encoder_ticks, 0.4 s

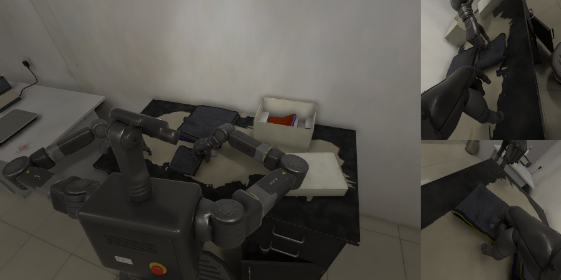R joints 83 35 -77 101 93 -55 -28, 485 -10 18, 1 10 -99, 7 99 10, 23, tips 15 20 124, 15 74 125, 6 43 75, -10 40 66, -22 39 59. L joints 76 80 -62 122 104 -59 -35, 424 263 77, 9 1 -100, -34 94 -2, 48, tips 15 -4 124, 15 -90 125, 6 -44 74, -10 -40 66, -22 -39 59. Torso joints 149. Base. Camera -209 -303 870, 68 23 -70, 22 -97 -10
2994,2449,1167,3196,3106,1425,1731,23,15,20,124,15,74,125,6,43,75,-10,40,66,-22,39,59,2911,2962,1346,3436,3228,1377,1644,48,15,-4,124,15,-90,125,6,-44,74,-10,-40,66,-22,-39,59,149,0,0,2048

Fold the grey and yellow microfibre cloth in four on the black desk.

2968,2459,1183,3196,3122,1454,1704,14,15,27,124,15,69,125,6,44,74,-11,40,66,-22,39,59,2912,2962,1347,3436,3229,1376,1644,48,15,-4,124,15,-90,125,6,-44,74,-10,-40,65,-21,-40,59,149,0,0,2048
